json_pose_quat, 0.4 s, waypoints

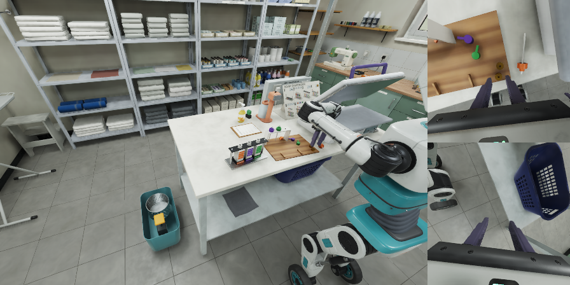R 258 -360 728, 36 7 -93, 86 -41 31, 60. L 472 28 915, 0 0 -100, -5 -100 0, 40. Base. Camera -244 915 1610, 76 -21 -61, -25 -97 3
{"right": {"position": [0.258, -0.360, 0.728], "rotation": [0.070, 0.820, 0.541, 0.175], "gripper": 0.060}, "left": {"position": [0.472, 0.028, 0.915], "rotation": [0.000, -1.000, 0.025, 0.001], "gripper": 0.040}, "base": [0.000, 0.000, 0.000]}

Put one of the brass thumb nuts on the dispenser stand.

{"left": {"position": [0.472, 0.029, 0.872]}}
